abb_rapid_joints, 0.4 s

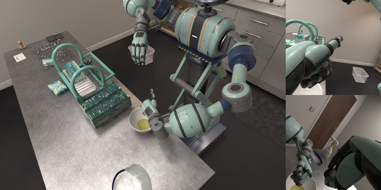R joints 139 34 -118 121 -113 29 -109, 504 19 306, 30 30 -91, 67 61 42, 16, tips 16 28 125, 21 60 126, 4 57 126, -12 52 122. L joints 91 36 -111 66 -4 80 121, 513 112 109, -68 -42 -60, -25 90 -35, 0, tips 69 -94 80, 22 -33 68, 5 -32 67, -12 -30 62. Torso joints 399. Camera 868 562 775, -37 -58 -73, -79 60 -7
T_ROB_R: MoveAbsJ [139.4,34.2,-117.8,120.7,-113.2,29.2,-109.0], vmax, fine, tool0;
T_ROB_R: g_MoveTo 15.9;
T_ROB_R: Set_thumb [15.6,27.6,124.6];
T_ROB_R: Set_index [20.8,60.1,125.9];
T_ROB_R: Set_middle [4.2,57.0,125.5];
T_ROB_R: Set_ring [-12.1,51.8,121.8];
T_ROB_L: MoveAbsJ [91.0,35.6,-111.4,66.2,-4.0,80.4,121.2], vmax, fine, tool0;
T_ROB_L: g_MoveTo 0.0;
T_ROB_L: Set_thumb [68.5,-93.6,79.9];
T_ROB_L: Set_index [21.7,-33.2,67.7];
T_ROB_L: Set_middle [5.1,-32.0,66.5];
T_ROB_L: Set_ring [-11.8,-29.9,61.5];
Set_torso [398.6];

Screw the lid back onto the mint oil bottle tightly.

T_ROB_R: g_MoveTo 0.8;
T_ROB_R: Set_thumb [17.3,42.6,120.5];
T_ROB_R: Set_index [20.4,49.6,121.8];
T_ROB_R: Set_middle [3.9,53.3,124.3];
T_ROB_R: Set_ring [-12.1,51.7,121.8];
T_ROB_L: Set_thumb [64.0,-96.0,79.3];
T_ROB_L: Set_index [22.6,-36.5,60.3];
T_ROB_L: Set_middle [5.6,-36.2,59.1];
T_ROB_L: Set_ring [-11.7,-32.2,56.3];
